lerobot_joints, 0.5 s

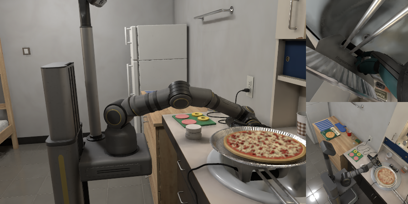R joints 26 66 39 63 -107 96 -48, 551 -255 126, -18 -93 32, 15 -34 -93, 0, tips 27 65 79, 25 92 102, 5 34 54. Torso joints 477. Base. Camera 74 -1022 493, 12 96 -24, 99 -13 -3
{"j1.pos": 25.8, "j2.pos": 65.8, "j3.pos": 38.9, "j4.pos": 62.7, "j5.pos": -106.7, "j6.pos": 95.5, "j7.pos": -48.1, "grip.pos": 0, "thumb_x.pos": 27.2, "thumb_y.pos": 65.4, "thumb_z.pos": 79.2, "index_x.pos": 24.5, "index_y.pos": 91.9, "index_z.pos": 101.7, "middle_x.pos": 4.7, "middle_y.pos": 33.8, "middle_z.pos": 53.9, "t1.pos": 476.9, "forward.pos": 0.0, "left.pos": 0.0, "turn_left.pos": 0.0}

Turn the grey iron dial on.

{"j1.pos": 22.5, "j2.pos": 70.2, "j3.pos": 37.5, "j4.pos": 52.3, "j5.pos": -107.5, "j6.pos": 93.6, "j7.pos": -52.9, "grip.pos": 0, "thumb_x.pos": 27.1, "thumb_y.pos": 65.3, "thumb_z.pos": 79.2, "index_x.pos": 23.6, "index_y.pos": 91.9, "index_z.pos": 102.1, "middle_x.pos": 4.7, "middle_y.pos": 33.5, "middle_z.pos": 54.1, "t1.pos": 476.9, "forward.pos": 0.0, "left.pos": 0.0, "turn_left.pos": 0.0}
